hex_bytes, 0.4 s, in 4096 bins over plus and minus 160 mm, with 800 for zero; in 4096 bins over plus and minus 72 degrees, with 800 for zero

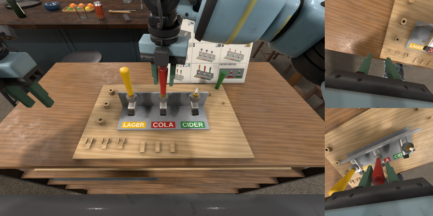R 4 252 311, 0 100 0, 99 0 -17, 36. L -317 246 219, 0 100 0, 100 0 0, 40. Base. Head 0 51. Camera 438, 0 78 63, 100 0 0

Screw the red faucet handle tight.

80480B7FF8047FE270ABD800800800800800800A38800800800800800
